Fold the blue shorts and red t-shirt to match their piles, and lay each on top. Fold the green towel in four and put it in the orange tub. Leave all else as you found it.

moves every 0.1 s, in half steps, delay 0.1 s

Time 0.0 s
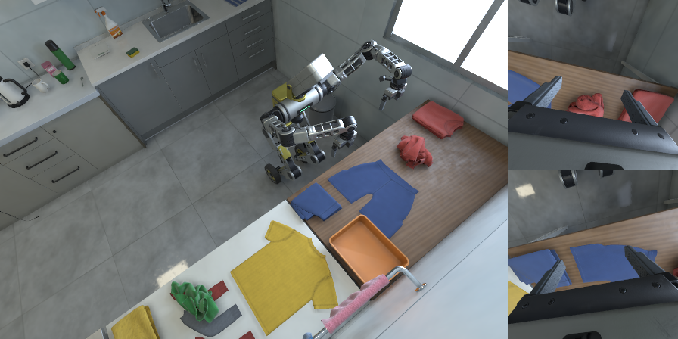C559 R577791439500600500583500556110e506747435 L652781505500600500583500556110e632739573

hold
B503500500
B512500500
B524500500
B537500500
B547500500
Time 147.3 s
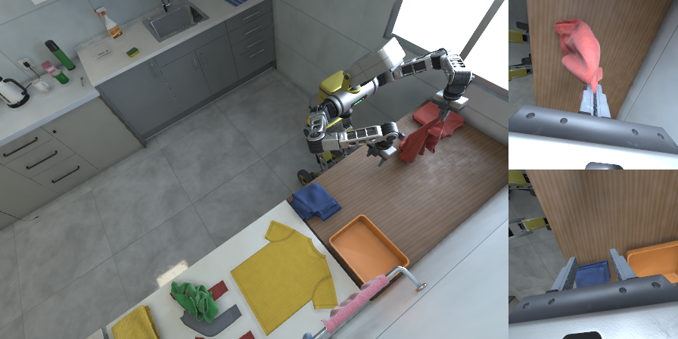C559 R606766405500600500556500417060e537733413 L683746442510598486555483418002e697720514

R500458500e500458500 L500458500e501458501
R500458500e500458500 L500456500e501458501
R500456500e500456500 L500456500e501456501
R499458501e500456500 L500456500e501456501
R500456500e500456500 L500454500e499456501
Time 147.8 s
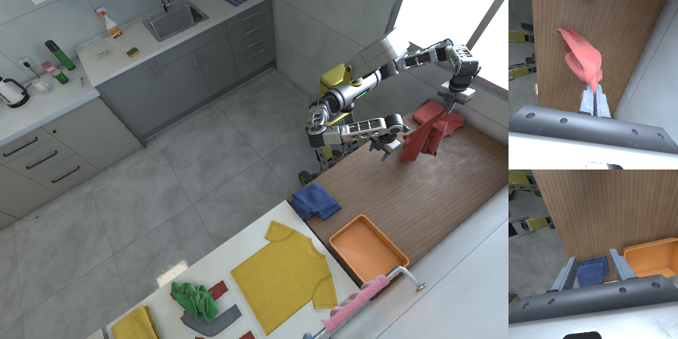C559 R606755405500600500556500417060e537722413 L683735442510598486555483418002e698708514

R500456500e500458500 L500456500e499458501
R500460500e500458500 L500460500e501460501
R500458500e500458500 L500460500e501458501
R500458500e500458500 L500458500e501456501
R500458500e500456500 L500456500e501456501
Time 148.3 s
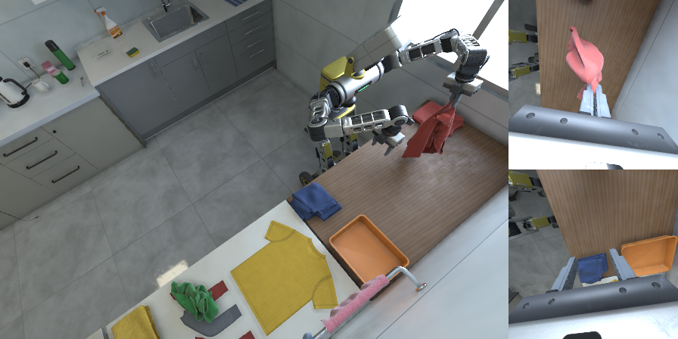C559 R606742405500600500556500417060e537710413 L683723442510598486555483418002e698696514

R500462500e499458499 L500460500e501458501
R500468500e497460500 L500468500e503460503
R500476500e497470500 L500478500e503470503
R500486500 L500488500e501486501
hold
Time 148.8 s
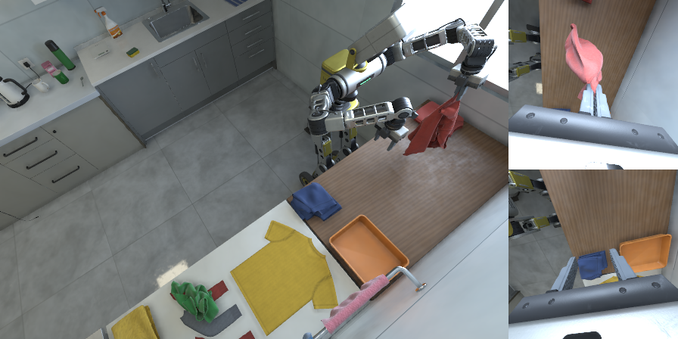C559 R606734405500600500556500417060e537700413 L683714442510598486555483418002e698686514

hold
hold
hold
hold
L500498500
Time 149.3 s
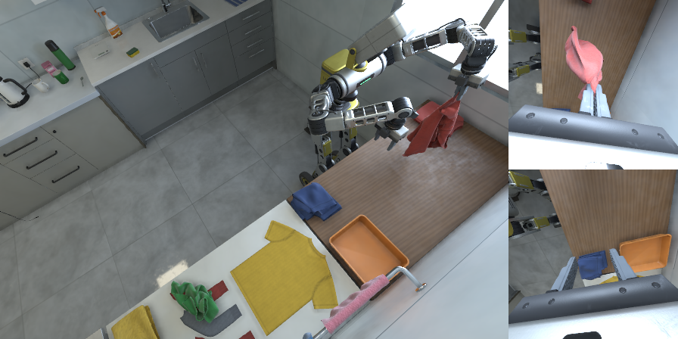C559 R606734405500600500556500417060e537699413 L683714442510598486555483418002e698686514

hold
hold
R504504501503500494500
R510510504507500490500
R513514504510500487500
